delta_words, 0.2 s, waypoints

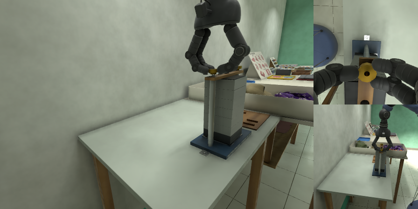R 151 53 432, 0 100 -1, -67 1 74, 17, tips 0 -21 158, 15 18 160, -15 18 160. Camera 286, -2 29 96, 100 6 0

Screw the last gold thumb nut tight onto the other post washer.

R down 1 close 15t500507497i500494498m500494497
